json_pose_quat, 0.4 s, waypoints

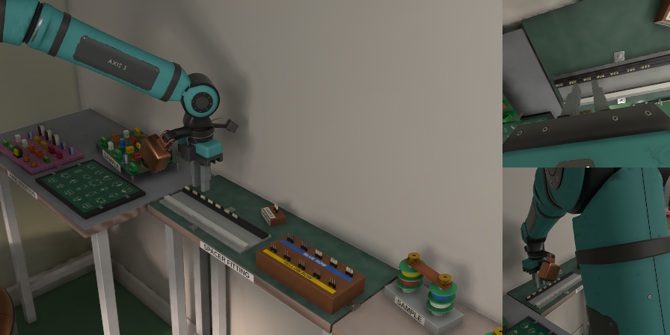R 738 248 54, 0 0 -100, 74 -67 0, 22. Base. Camera 959 -1019 764, -7 88 -46, 100 8 1
{"arm": {"position": [0.738, 0.248, 0.054], "rotation": [0.000, 0.914, 0.406, -0.002], "gripper": 0.022}, "base": [0.000, 0.000, 0.000]}

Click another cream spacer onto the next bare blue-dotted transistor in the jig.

{"arm": {"position": [0.739, 0.246, 0.047], "rotation": [0.003, 0.914, 0.406, 0.001], "gripper": 0.019}}
